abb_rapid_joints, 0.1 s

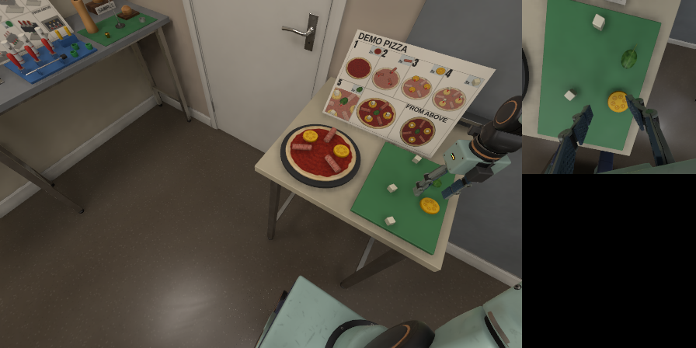R joints 26 40 27 100 -23 46 -15, 534 -44 80, -1 1 -100, 47 -88 -1, 70. Torso joints 409. Base. Camera -22 175 673, 46 31 -83, 56 -83 0
MoveAbsJ [25.7,40.0,27.5,99.9,-23.4,46.4,-15.2], vmax, fine, tool0;
g_MoveTo 69.6;
Set_torso [409.0];
Set_base [0.0,0.0,0.0];

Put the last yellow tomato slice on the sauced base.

MoveAbsJ [27.4,40.9,26.6,100.0,-24.0,45.3,-17.0], vmax, fine, tool0;
